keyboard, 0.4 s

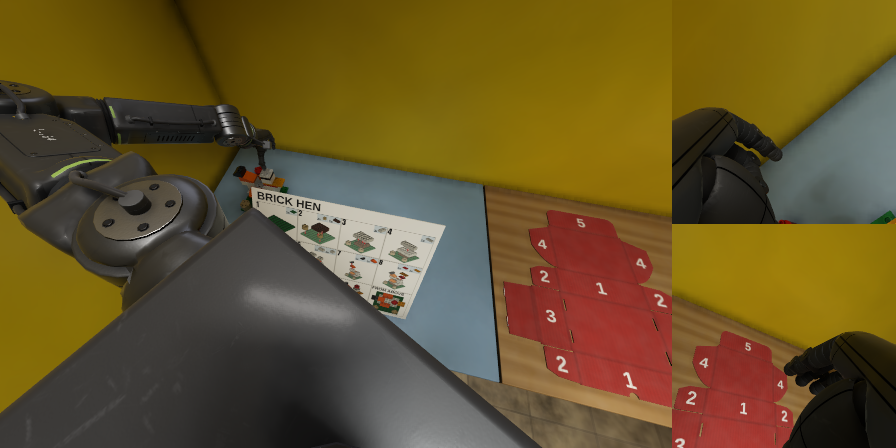R 519 230 31, 0 100 0, 65 0 76, 81, tips 13 -10 103, 18 89 104, 3 90 105, -11 90 102, -24 88 86. L -205 524 521, 1 100 -2, -20 -2 -98, 51, tips 13 4 104, 13 -83 105, 5 -37 61, -9 -34 52, -18 -33 48. Base. Head 40 61. Camera 1519, 0 88 48, 100 0 0

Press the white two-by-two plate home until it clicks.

R> s1 L> f24 s1 z2 thumb -2 0 0 index 0 -2 0 ring 0 0 2 little 0 0 1
